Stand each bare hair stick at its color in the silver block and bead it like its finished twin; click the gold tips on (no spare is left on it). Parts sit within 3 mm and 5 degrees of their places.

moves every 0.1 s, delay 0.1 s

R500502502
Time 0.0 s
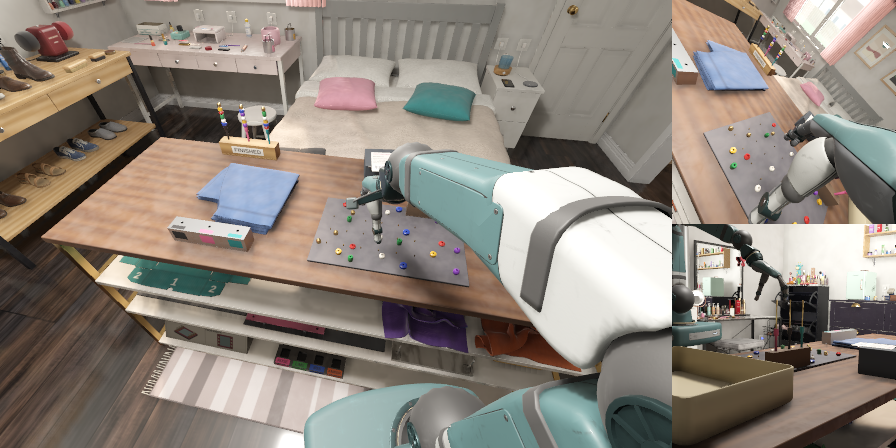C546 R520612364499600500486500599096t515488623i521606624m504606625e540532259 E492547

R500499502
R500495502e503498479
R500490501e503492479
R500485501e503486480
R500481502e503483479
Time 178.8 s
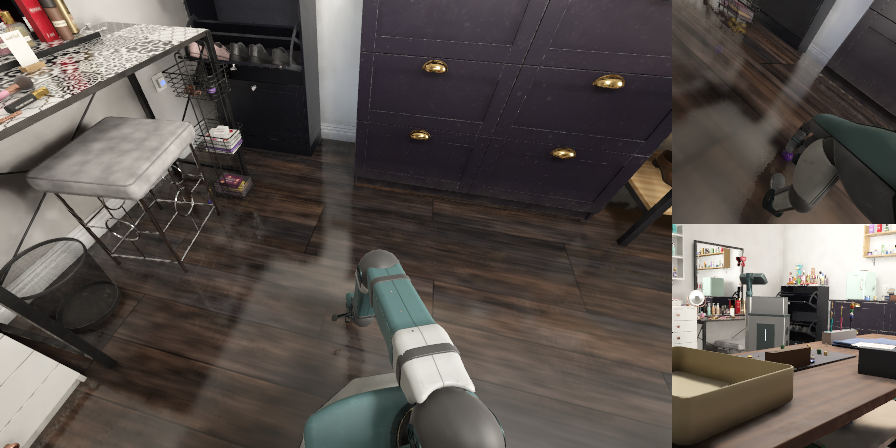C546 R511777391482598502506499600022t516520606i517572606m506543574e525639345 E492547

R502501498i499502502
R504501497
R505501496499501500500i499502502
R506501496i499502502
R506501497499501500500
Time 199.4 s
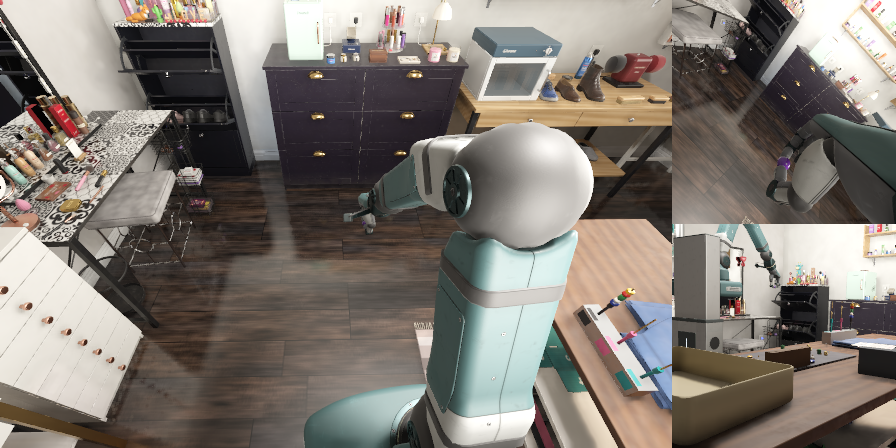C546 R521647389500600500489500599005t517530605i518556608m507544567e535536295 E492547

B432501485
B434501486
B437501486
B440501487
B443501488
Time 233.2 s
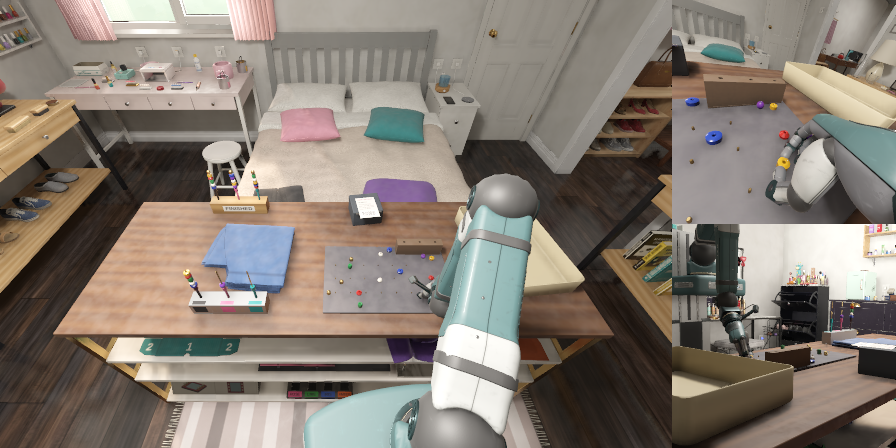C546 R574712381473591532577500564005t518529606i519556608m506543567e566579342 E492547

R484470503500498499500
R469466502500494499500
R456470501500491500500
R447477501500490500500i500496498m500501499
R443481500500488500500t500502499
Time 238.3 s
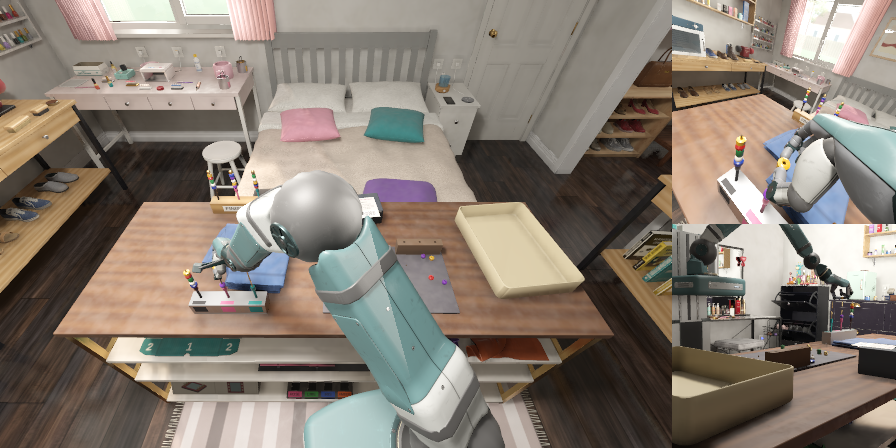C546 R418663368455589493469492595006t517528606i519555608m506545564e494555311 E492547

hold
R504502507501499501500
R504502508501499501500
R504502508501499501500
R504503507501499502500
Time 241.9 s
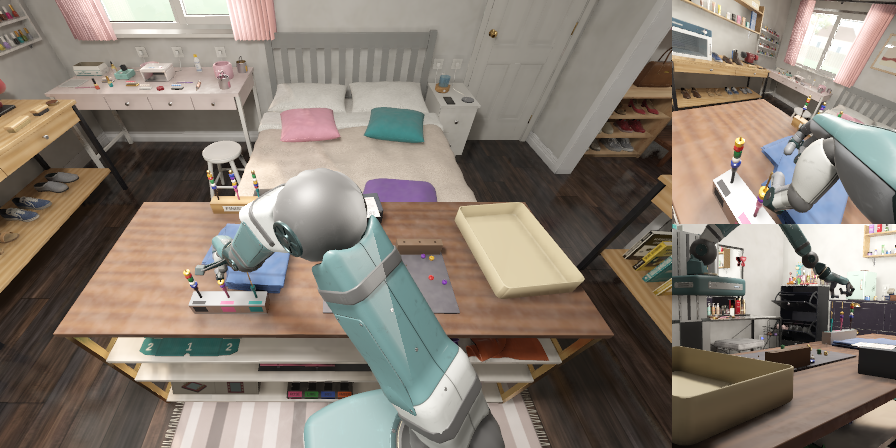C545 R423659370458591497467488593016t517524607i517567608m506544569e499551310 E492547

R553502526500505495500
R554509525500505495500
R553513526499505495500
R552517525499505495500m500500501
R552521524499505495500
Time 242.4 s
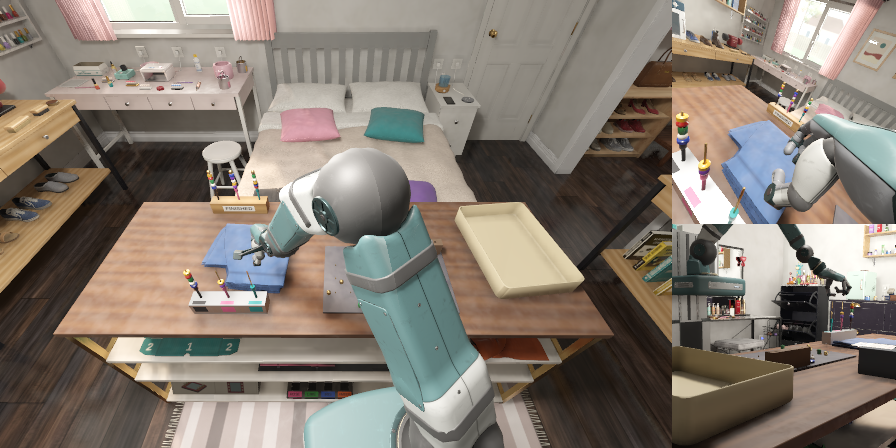C546 R448662380467594501475491596014t517526606i517567608m506543574e508549314 E492547

R551522524500505496500
R551522524500505496500
R551523523499505495500
R550523522499505495500
R550523522499505495500
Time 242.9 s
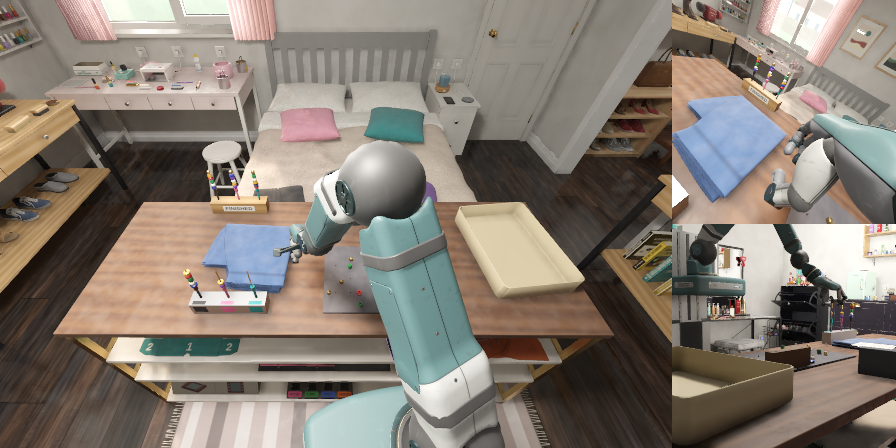C546 R470672389475597503484493598014t517526606i517567608m506543574e513552321 E492547

R550522522499505496500
R549523521499505496500
R549523521499505495500
R548523521499505495500
R548523520499505495500
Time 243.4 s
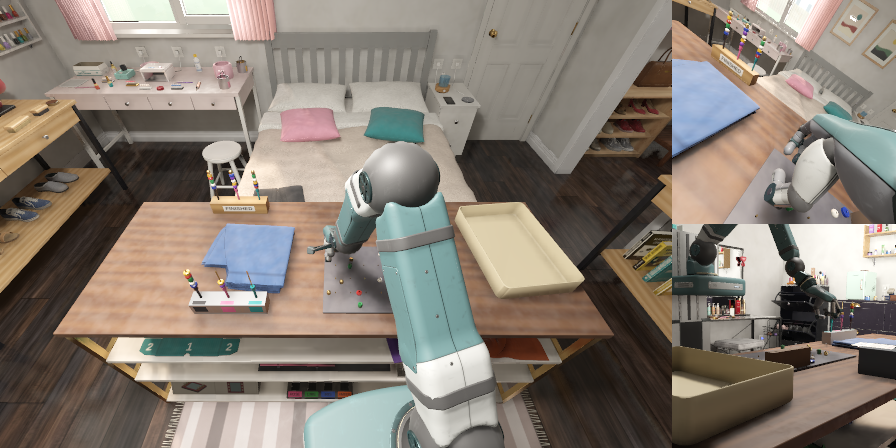C546 R495683399483599503493496600014t517526606i517567608m506543574e521559332 E492547

R548523520499504495500
R547523519499504495500
R547523519499504495500
R546523519499504495500
R544522519499503495500
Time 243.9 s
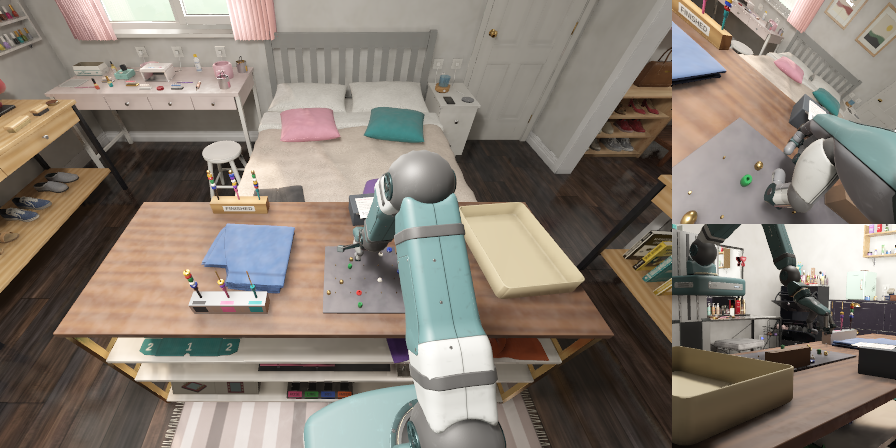C546 R522696409493600502501498600014t517526606i517567608m506543574e533571343 E492547

R540521517499503495500
R531517514
R522512511499501497500
R513507507
R506505504500501499500
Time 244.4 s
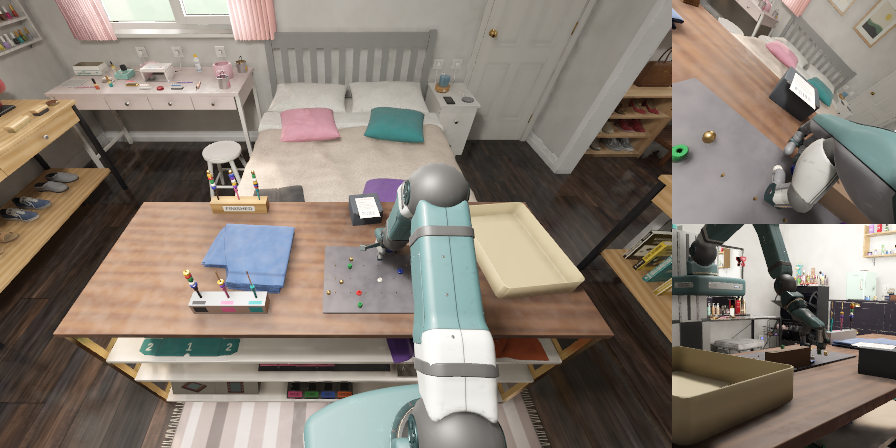C546 R540704416499600500504500600014t517526606i517567608m506543574e541578347 E492547

R502503503
R500502503
hold
R498502502
hold
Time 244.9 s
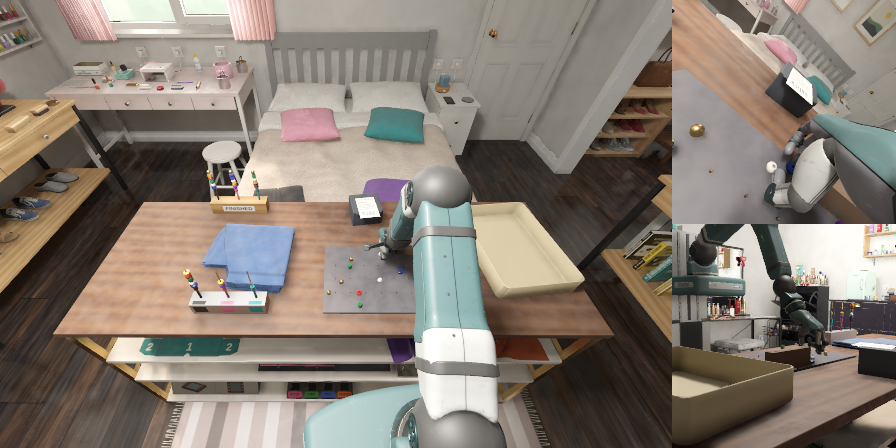C546 R542705416499600500505500600014t517526606i517567608m506543574e542579347 E492547

hold
R498502501
R500502501
R500502501
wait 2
R498503502
R496510502
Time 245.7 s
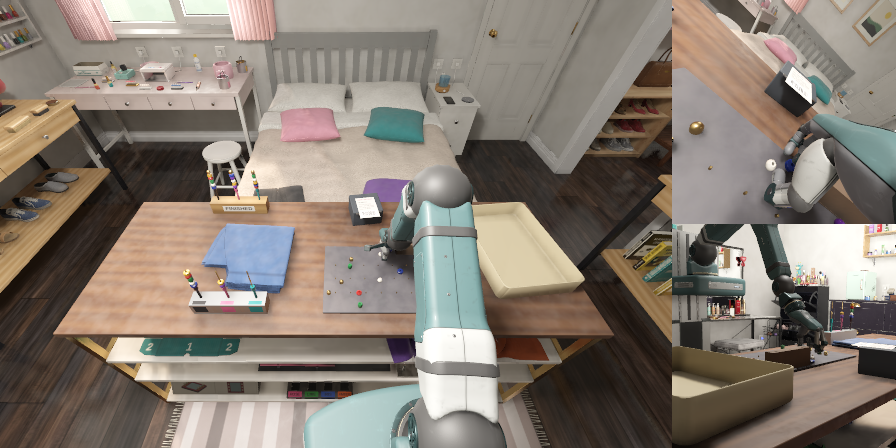C546 R542705416500600500505500600014t517526606i517567608m506543574e542579347 E492547

R495516503500499499500
R495517503
R497514503
R498510502
R498507502
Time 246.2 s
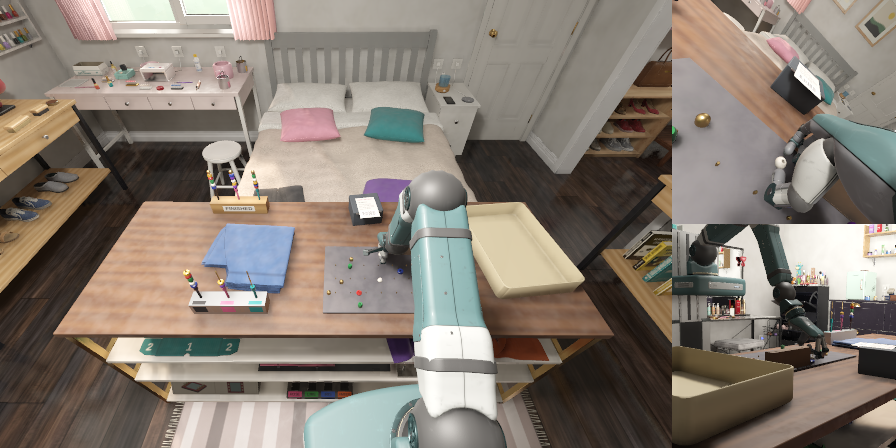C546 R541711416500600500504500600014t517526606i517567608m506543574e542583349 E492547

hold
hold
hold
Rt500505500i500495500
hold
Ri500495500
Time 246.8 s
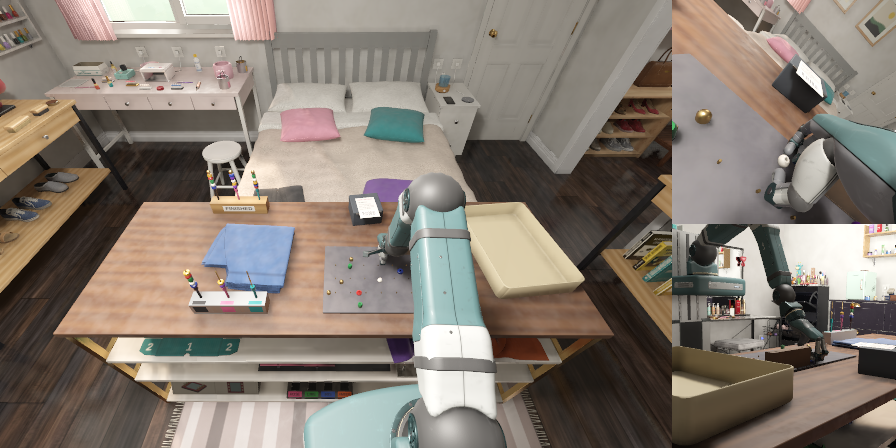C546 R541712416500600500504500600010t517529606i518564608m506543574e542584350 E492547

Ri500495500
Rt500502500i501495500
Rt500498500i501495500
Ri500499500
Rt500501499i500498499m500500499
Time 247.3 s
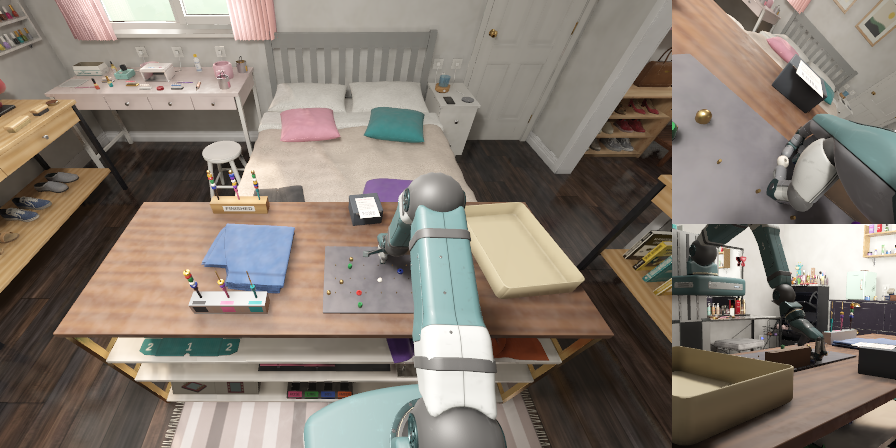C546 R541712416500600500504500600006t517529607i518559608m506543574e542584350 E492547

Rt501506497i501496497m500500497
Rt501508497i501493496
Rm500500497
Rt500506498i501493497m500500497
Rm500500497
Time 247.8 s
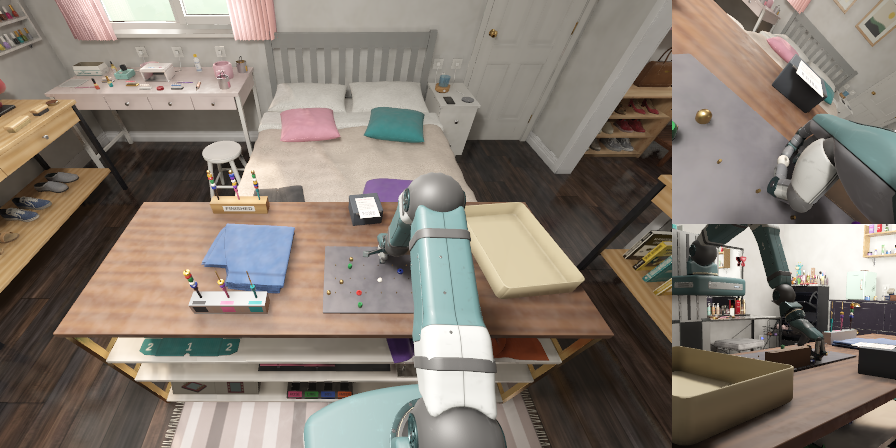C546 R541712416500600500504500600003t518533605i518558607m506543571e542584350 E492547

Rm500500497
Ri501492497m500500497
R497495502
R497482502m500500497
R490472499500499500500
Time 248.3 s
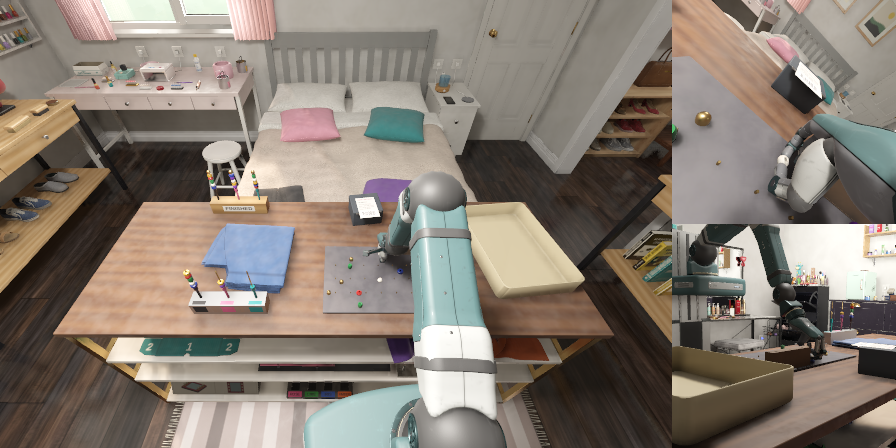C546 R541708416500600500504500600002t518534606i518558608m506543566e541581348 E492547

R478468494500497500500
R467471490499494500500i502492495m500501498
R458478486499492500500
R453483485500491500500
R452485484500491500500
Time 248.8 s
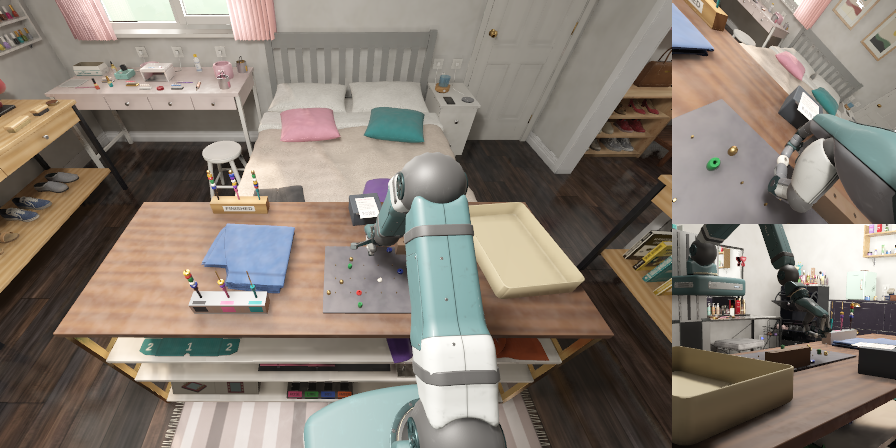C546 R524693410500600501492499600002t518534606i519558608m506544564e533568341 E492547

R452485484499490500500
R452484484499490500500
R452484485500490500500
R453484484499490501500
R454484484499490501500
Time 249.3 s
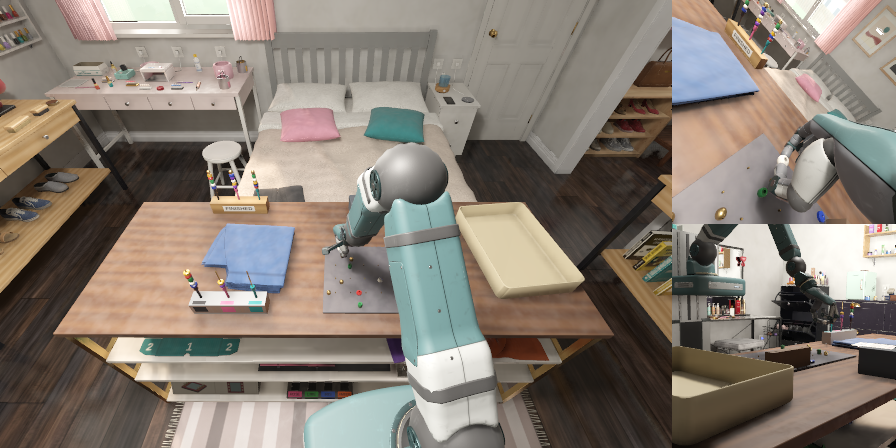C546 R502685401500600501476500597003t518534606i519558608m506544563e524561334 E492547

R454484484500490501500
R454484484500490501500
R455484485499490500500
R455484485499490500500
R455484485499490501500
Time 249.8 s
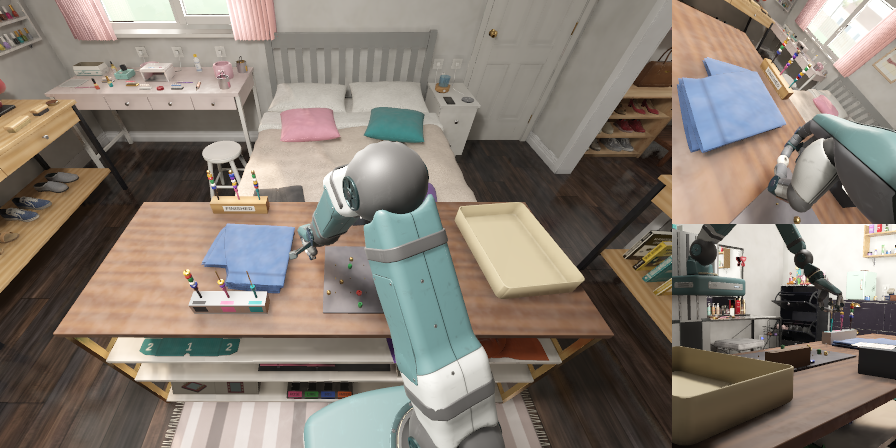C546 R474674390500600500457500590002t518534606i519558608m506544563e513554323 E492547

R456485485500490501500
R456485486500490501500
R456486485499490501500
R456488485499490500500
R455491486499490500500
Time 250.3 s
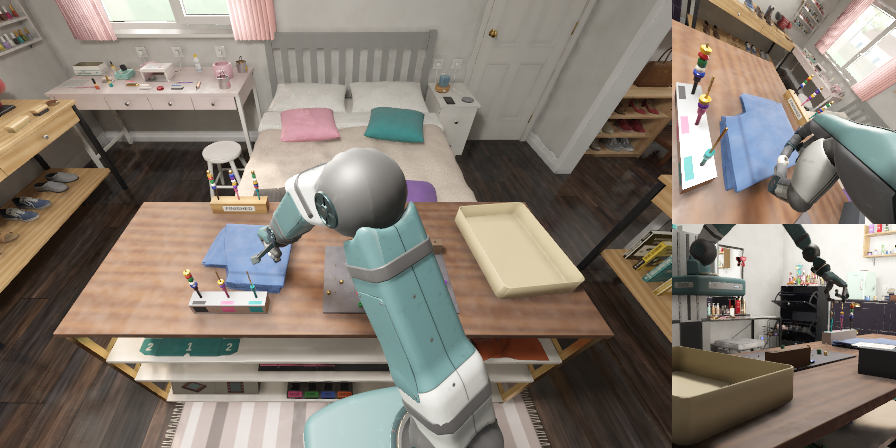C546 R449666380500600500441500581002t518534606i519558608m506544563e505552315 E492547

R455493487500490501500
R456495487500490501500
R459497487499491501500
R466498491499493501500
R477500495499495501500
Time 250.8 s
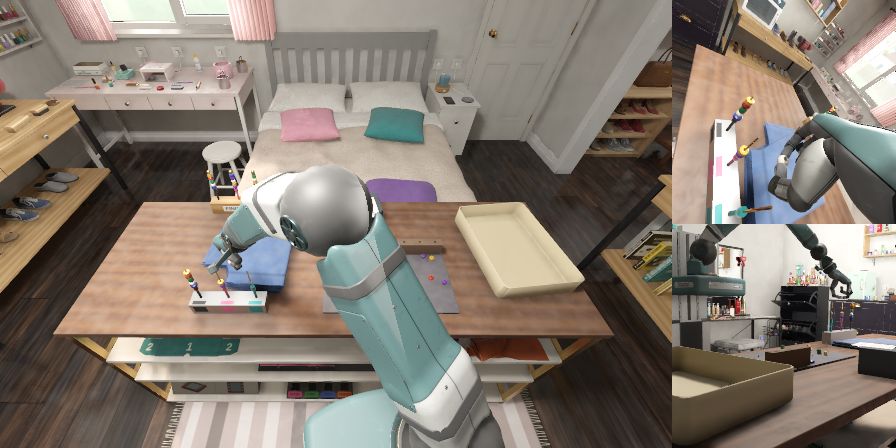C546 R427663371500600500429500571002t518534606i519558608m506544563e497554312 E492547

R486501499499496501500
R493501503
R499502505
R503502506
R504501507500499501500
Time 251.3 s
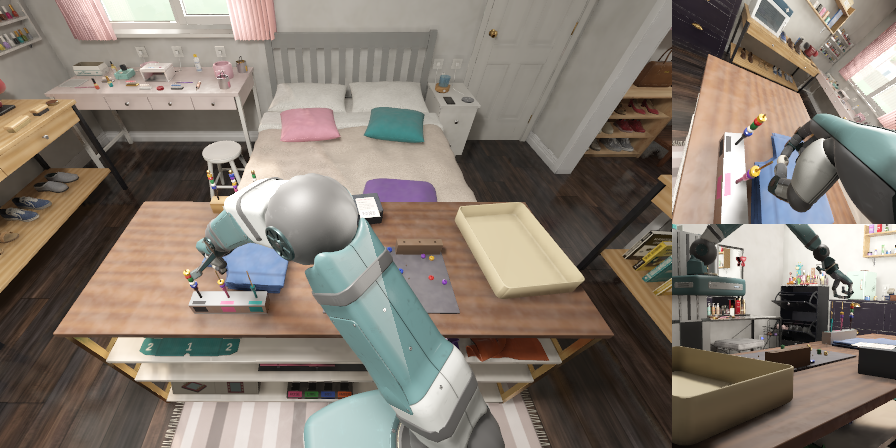C546 R419663368500600500427500568002t518534606i519558608m506544563e493556311 E492547

hold
hold
R505503508
R504504507
R503505507499499500500
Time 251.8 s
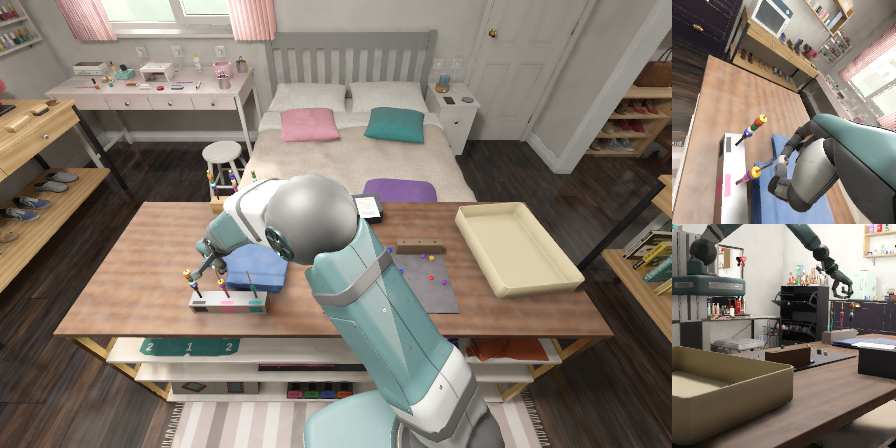C546 R419663368500600500426500568002t518534606i519558608m506544563e493556311 E492547

R502506507
R503506507
R504506507
R505507507
R505507508
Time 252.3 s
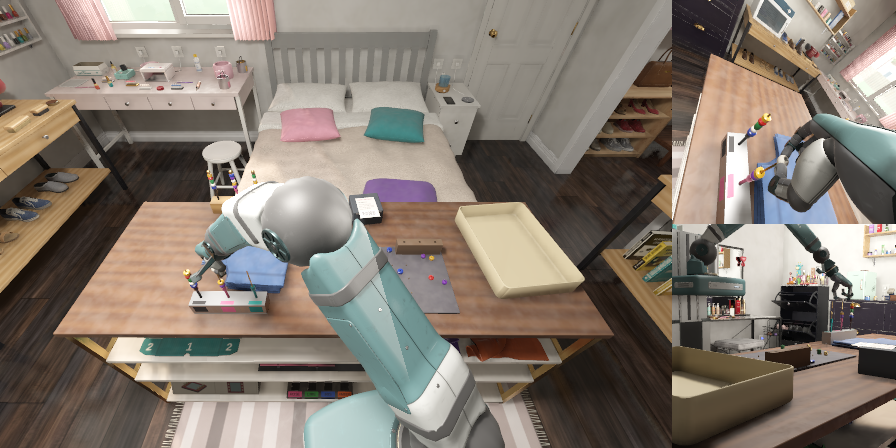C546 R418665368500600500426500567002t518534606i519558608m506544563e492558312 E492547

R504507508
R504506508
R505505508
hold
hold
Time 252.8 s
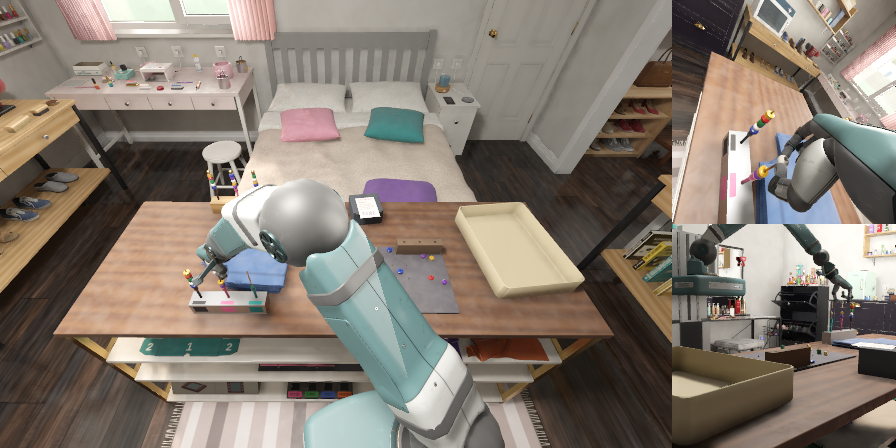C546 R418668368500600500426500567002t518534606i519558608m506544563e491559312 E492547

hold
R504511508
R504521508
R504525508
R505521508
R505513507
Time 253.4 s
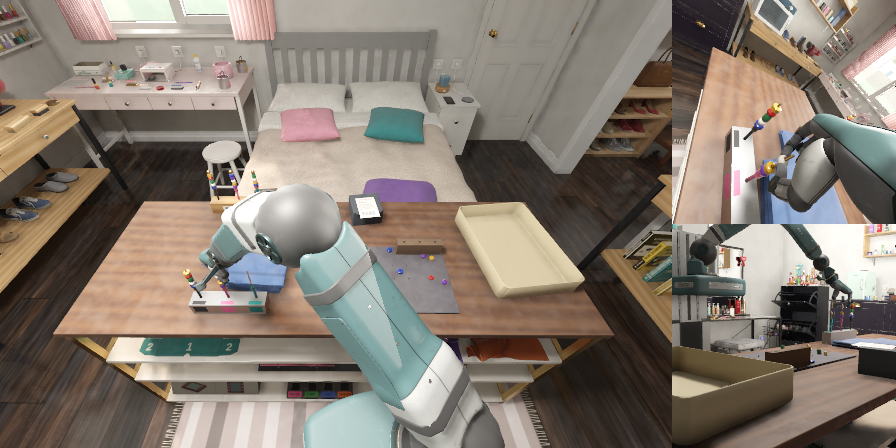C546 R418676368500600500426500567002t518534606i519558608m506544563e488564315 E492547

R505505507
hold
hold
hold
R505500508t500503499i501494497m500501499
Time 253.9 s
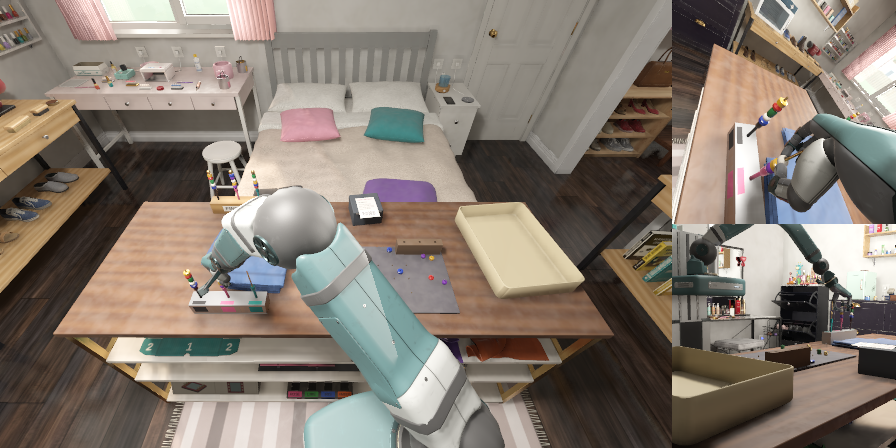C546 R418678368500600500426500567002t518534606i519558608m506544563e487564315 E492547

R505497508t500501500i500498499m500500499
R505486508t500499500i500501500m500499500
R505474508t500497500i500503500m500499501
R510462508499500501500t500495500i500505500
R518460509499502501500t499490500i499510499m500500505
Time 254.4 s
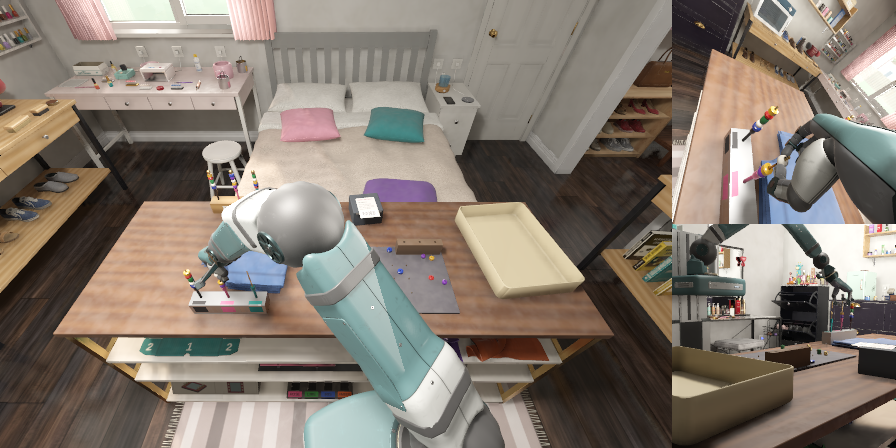C546 R419667368500600500426500567007t518531606i519561608m507544564e492558312 E492547

R534478511498505501500t499493500i498508499m500500506
R549500512498508502500t499497500i498504500m500499507
R555512513498510502500i499500500m500500506
R557515513497511502500t500502500m500500505
R557516512498511502500
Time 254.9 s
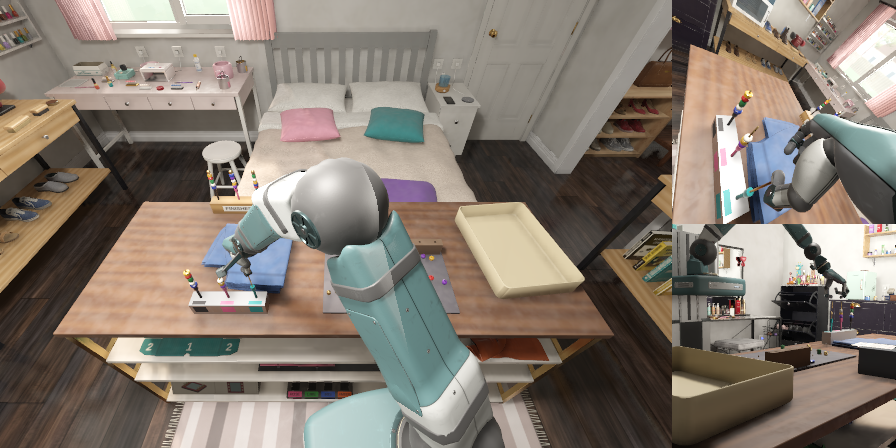C546 R440664370497600498438500579016t517525606i517568608m507543573e502550311 E492547

R557516512498511502500
R558515513498512502500
R558515512498512502500
R558515512498513502500
R558515511499513502500
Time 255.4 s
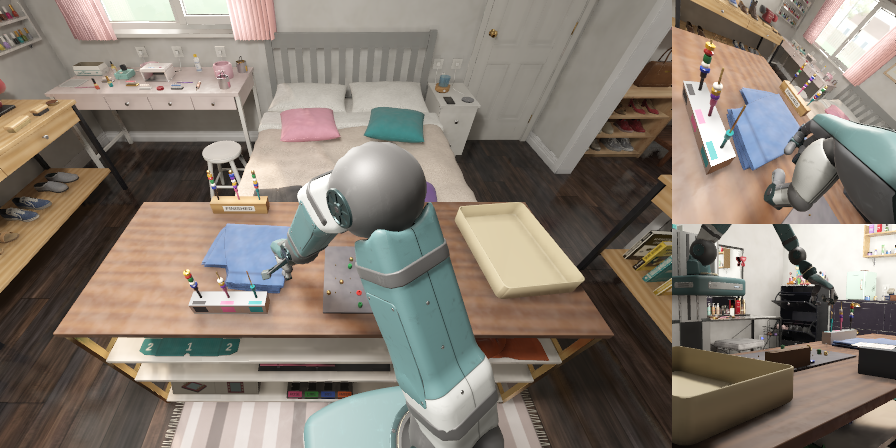C546 R468672373492600497458500591015t517526606i517568608m506543574e512548314 E492547

R557516511499513502500
R557516510499514501500
R557516509499514502500
R557515509499515502500
R556515509499515502500
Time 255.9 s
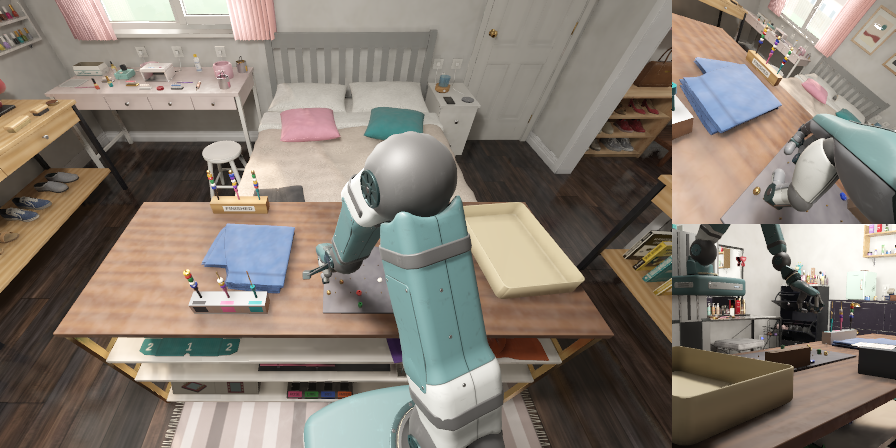C546 R496679376488599498484500599015t517526606i517568608m506543574e521549320 E492547

R556515508500515502500
R556516507500515501500
R555516507500516501500
R555516507500516502500
R554515507500516502500
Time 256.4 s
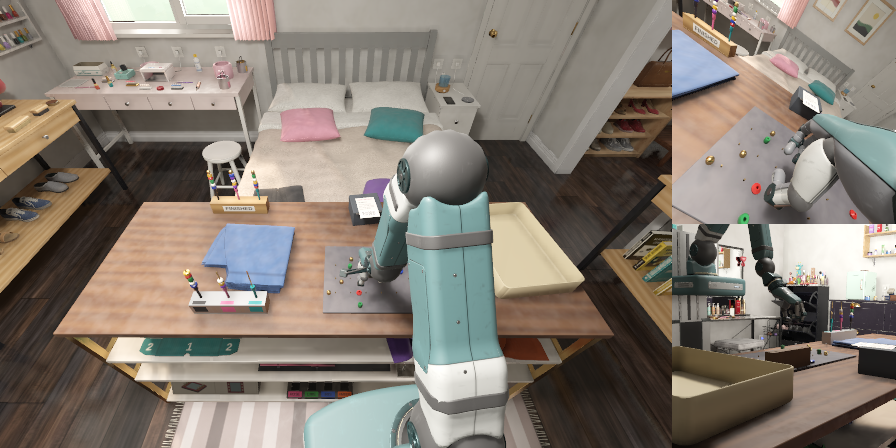C546 R524687379484599502513500599015t517526606i517568608m506543574e533553328 E492547

R553515506501516501500
R552516506501516501500
R552516507501516501500
R551516507500516501500
R551516506500516501500
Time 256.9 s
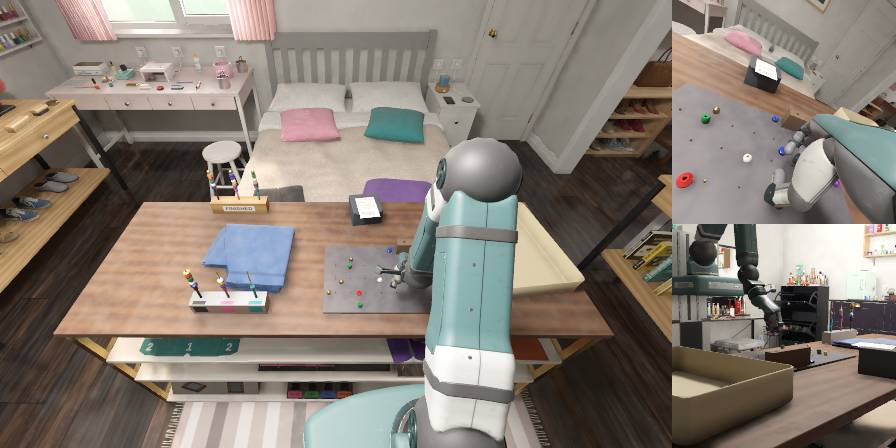C546 R552694381481598508542500591015t517526606i517568608m506543574e549560334 E492547

R550515506501515501500
R549515507502515501500
R548516507501514501500
R546516506501513500500
R542514506501512500500
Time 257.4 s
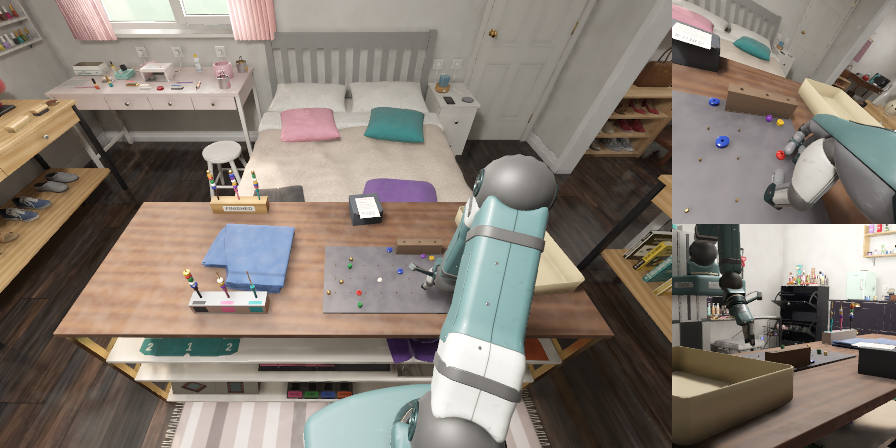C546 R577701383481597514563501578015t517526606i517568608m506543574e562566336 E492547

R532511506501510500500
R520508506501507500500
R510505505500504499500
R504504505500502499500
hold
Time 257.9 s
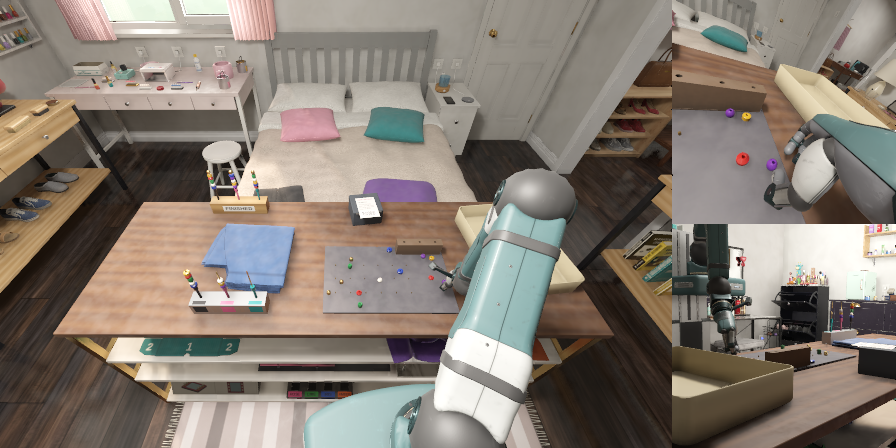C546 R593705384482597519572500569015t517526606i517568608m506543574e572572335 E492547

hold
hold
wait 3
R491501506
R491501507
hold
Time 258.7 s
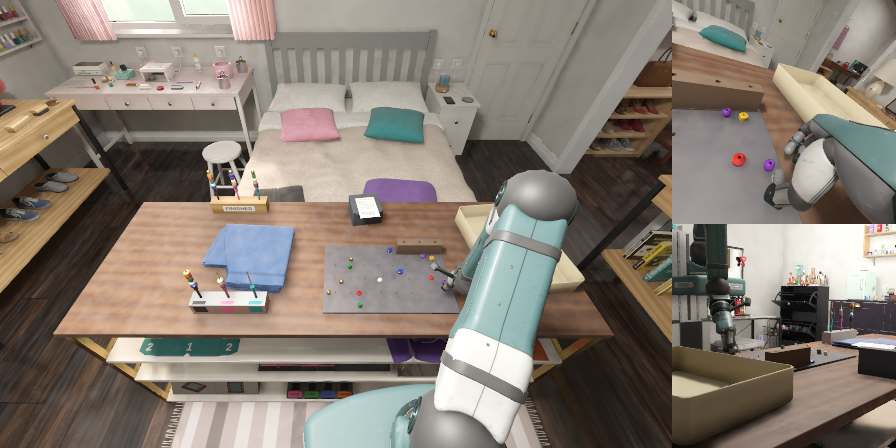C546 R593705384482597519572500569015t517526606i517568608m506543574e572572335 E492547

R493502505
hold
hold
R490509509499500500500
R487515512499499500500
R488516510
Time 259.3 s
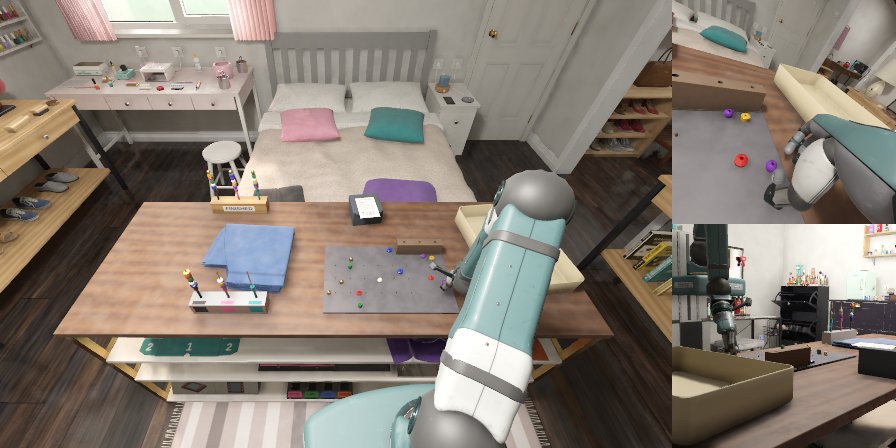C545 R592706385482597519572500570015t517526606i517568608m506543574e572574336 E492547

R491514507500500499500
R493510505
R494507505
hold
hold
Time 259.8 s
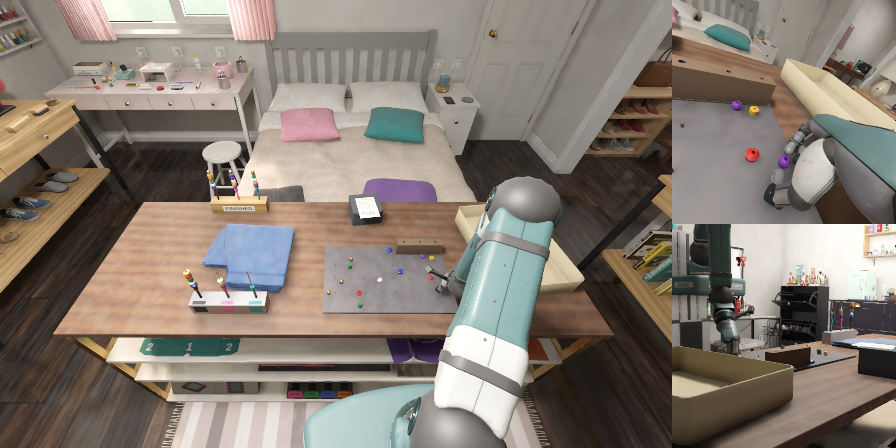C546 R591712387482597518571500570015t517526606i517568608m506543574e572579339 E492547

hold
Rt500504500i501495500
hold
Ri501495500
Rt500503500i500495500
Ri500495500
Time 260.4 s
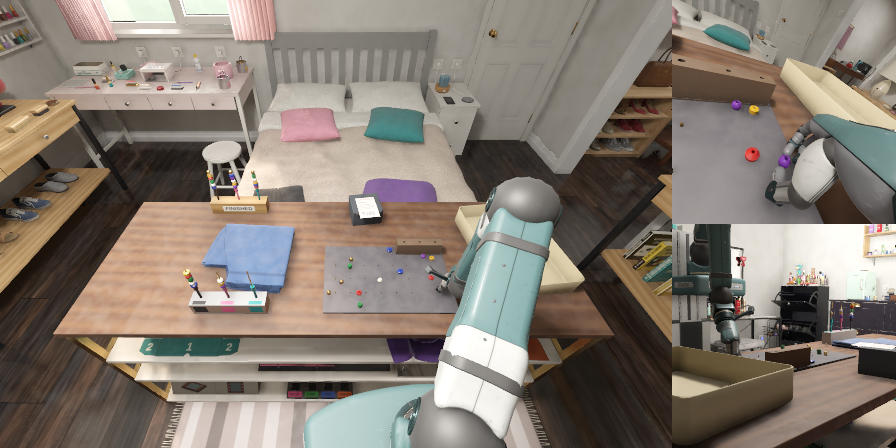C546 R591712387482597518571500570009t517529606i518563608m507543574e572579339 E492547

Rt500502500i500495500
Rt500499500i500499500
Rt500501498i500498498m500500499
Rt501504497i501496497m500500497
Rt501506497i501494497
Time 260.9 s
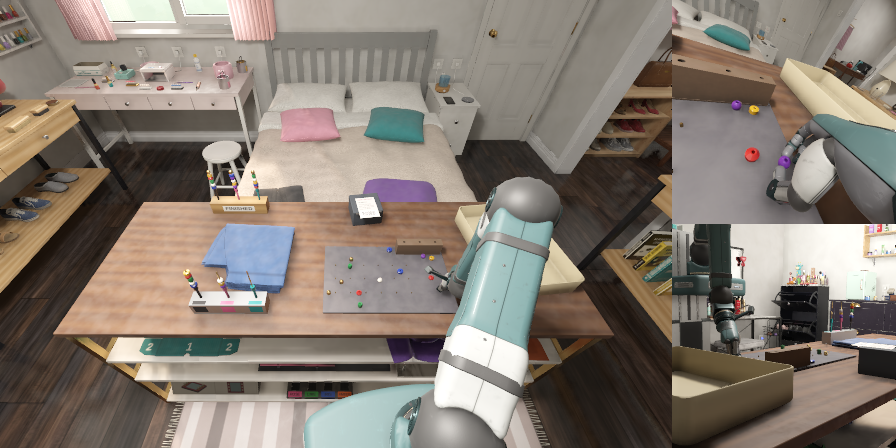C546 R591712387482597518571500570006t517530606i518559607m507543574e572579339 E492547

Rm500500497
Rt500506499i501493498m500500497
Rt500506498m500500497
Rm500500497
Ri501493497m500500497
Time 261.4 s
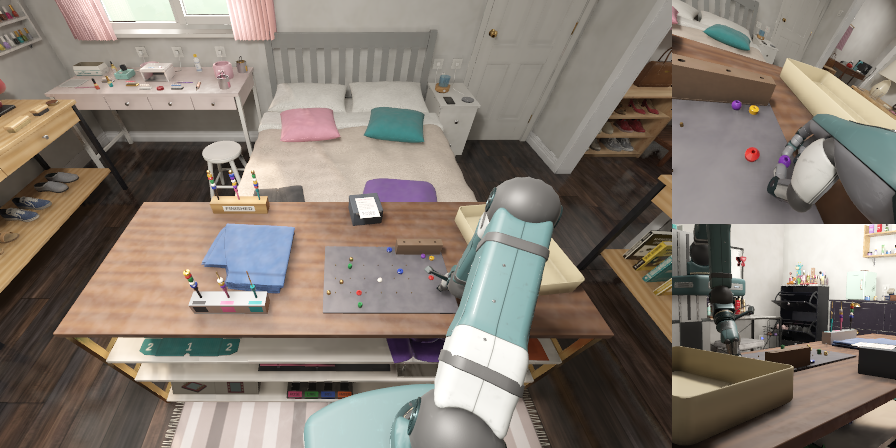C546 R591712387482597518571500570003t518533606i518558608m507544569e572579339 E492547

R493500505
R493489505m500500497
R490476504500500499500
R477470503500497499500t500503498i501494497m500500497
R463470502499494499500t500501499i501496498m500501498
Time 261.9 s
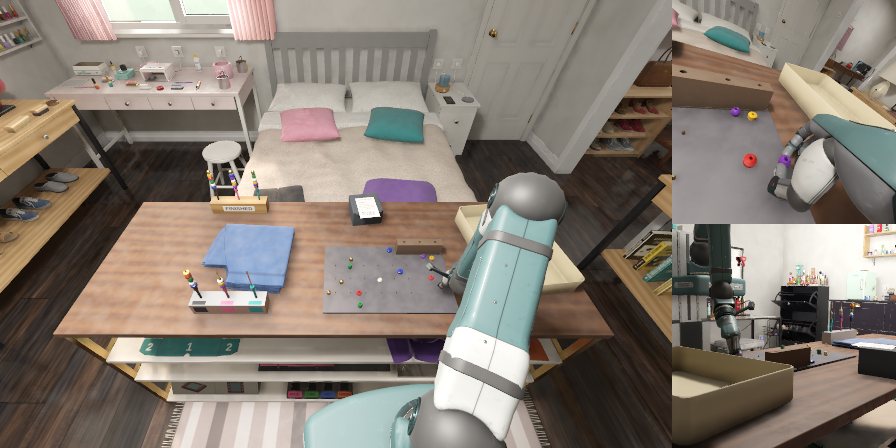C546 R589705387482596519570499571003t518533606i518559608m507544565e569571336 E492547

R451477501499492500500m500501499
R444484500499491500500t499502499i501495498
R442487499500489500500t499503498i501494497
R442488499500489500500t499504498
R441488499499489500500t500505497i501493496
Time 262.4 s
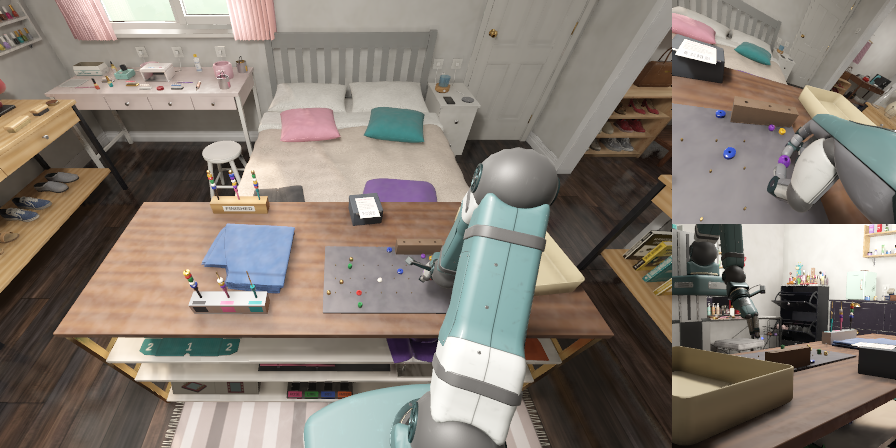C546 R568694384479597515559499581004t518533606i518559608m507545563e558561333 E492547

R441488499499488500500t500506497i501492496
R442487498500488500500m500501499
R443487498500488500500
R443488497500487501500
R443488497500487501500
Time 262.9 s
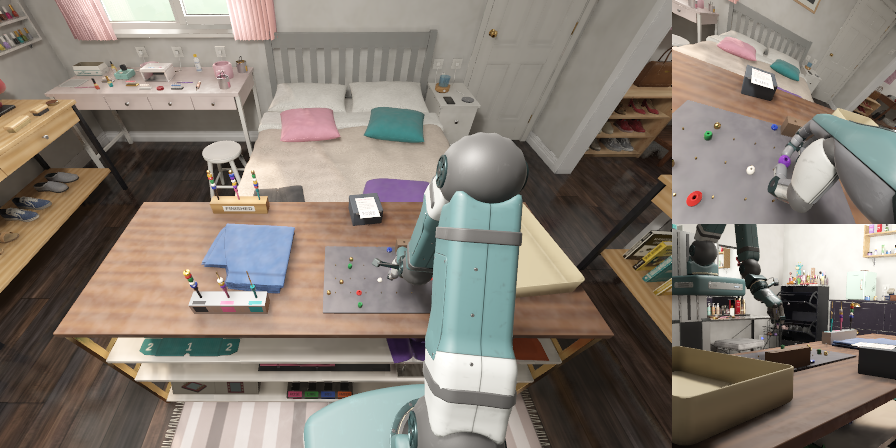C546 R538685382476597510537500593004t518533606i518558608m507545563e540553328 E492547

R444487498500487501500
R444487498499487501500
R445488497499487501500
R445487497500487501500
R446487497500487501500
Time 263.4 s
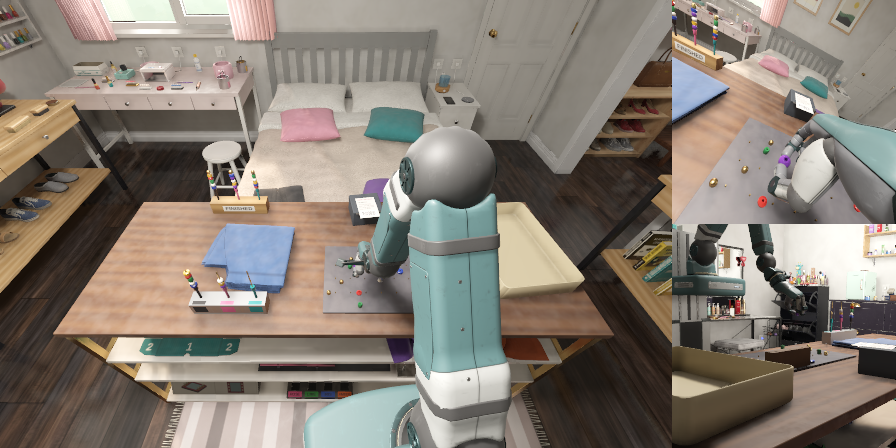C546 R509678379474597503513500599004t518533606i518558608m507546562e527548320 E492547

R448487497500487500500
R448487497500487501500
R448487497500488501500
R449487497499488501500
R450488497499489501500
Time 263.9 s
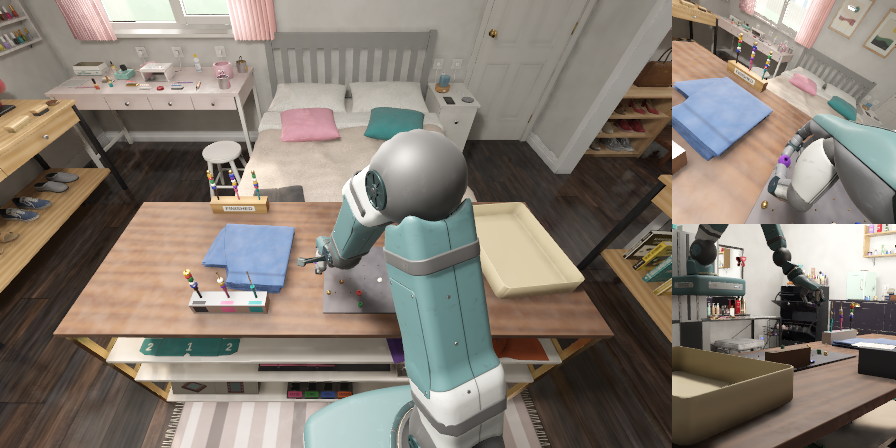C546 R481670376475597498490500600004t518533606i518558608m507546562e517546314 E492547

R450489498499489501500
R450490498500489501500
R450492498500489501500
R450494498499490501500
R450496499499490501500
